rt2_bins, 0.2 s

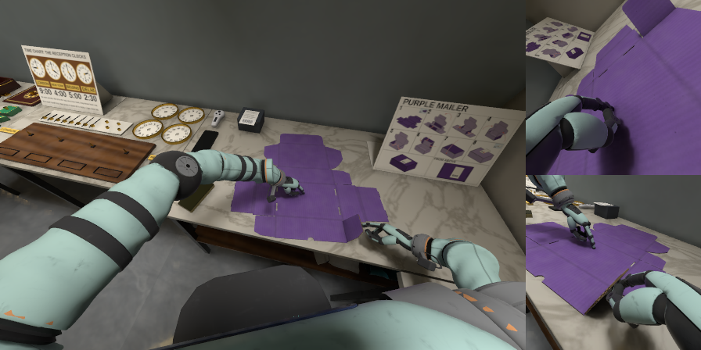R 203 -374 52, -1 54 -84, 100 -4 -4, 0, tips 27 65 80, 21 88 103, 4 34 54. L 437 -187 6, 1 -5 -100, -9 99 -5, 0, tips 28 -65 79, 24 -94 102, 5 -34 54. Base. Head -10 49. Camera 102 -14 615, 59 -11 -80, -17 -99 1

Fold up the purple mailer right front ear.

0 133 150 128 100 124 139 255 128 128 128 129 129 127 128 128 128 128 128 128 128 128 128 255 128 128 128 128 128 127 128 128 128 128 128 128 128 128
